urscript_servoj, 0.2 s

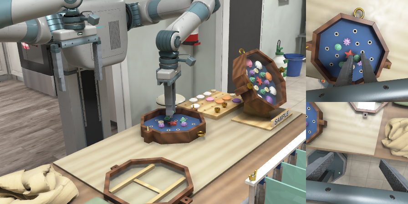R joints 112 69 -93 122 -74 101 -126, 463 -381 266, 0 0 -100, 0 -100 0, 128. L joints 101 3 -110 90 -78 71 -75, 568 -83 97, -1 1 -100, 39 -92 -1, 21. Torso joints 653. Base. Camera 1359 -962 566, -66 66 -34, 72 69 -5
servoj([1.9565, 1.2034, -1.6237, 2.1302, -1.2911, 1.7566, -2.1921]) # right
rq_move(0) # right
servoj([1.7672, 0.0522, -1.9200, 1.5653, -1.3592, 1.2465, -1.3024]) # left
rq_move(214) # left
set_torso([0.653])
set_base([0.000, 0.000, 0.0000])

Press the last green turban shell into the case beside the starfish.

servoj([1.9573, 1.2017, -1.6231, 2.1305, -1.2895, 1.7568, -2.1900]) # right
servoj([1.7315, 0.0053, -1.9394, 1.5115, -1.3816, 1.2182, -1.3028]) # left
rq_move(234) # left
